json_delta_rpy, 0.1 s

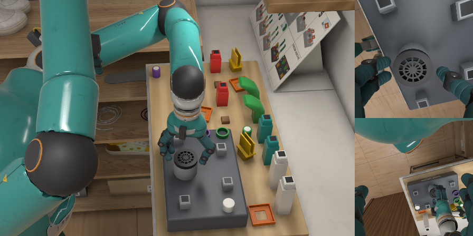R 216 44 401, 0 0 -100, 0 100 0, 126, tips 0 -75 146, 12 74 147, -12 74 147. L 404 143 130, 0 1 -100, 99 -14 0, 64, tips 0 41 145, 12 -40 147, -12 -40 147. Base. Camera 495 -622 1030, -10 70 -71, 99 14 0

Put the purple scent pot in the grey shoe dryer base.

{"left": {"position": {"x": 0.2, "y": 0.0, "z": 6.8}}}
